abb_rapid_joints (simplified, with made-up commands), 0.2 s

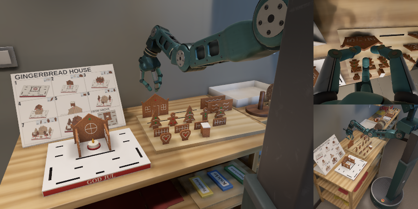R joints -23 65 45 22 -88 127, 645 255 160, 5 -17 -98, -22 -96 15, 27, tips 0 -22 152, 19 11 152, -18 11 152. Torso joints 635. Base. Camera -325 243 448, 93 0 -36, -1 -100 -2
MoveAbsJ [-22.8,65.4,45.3,22.4,-87.9,127.3], v10, fine, tool0;
g_MoveTo 26.6;
Set_thumb [0.0,-21.8,152.2];
Set_index [18.9,10.9,152.4];
Set_middle [-18.4,10.6,152.1];
Set_torso [634.7];
Set_base [0.0,0.0,0.0];

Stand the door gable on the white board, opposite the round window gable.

MoveAbsJ [-22.8,65.1,44.5,22.4,-87.1,127.0], v30, fine, tool0;
g_MoveTo 24.5;
Set_thumb [0.0,-19.7,152.2];
Set_index [16.9,9.6,152.3];
Set_middle [-16.2,9.8,152.1];
Set_base [-0.1,0.0,0.0];
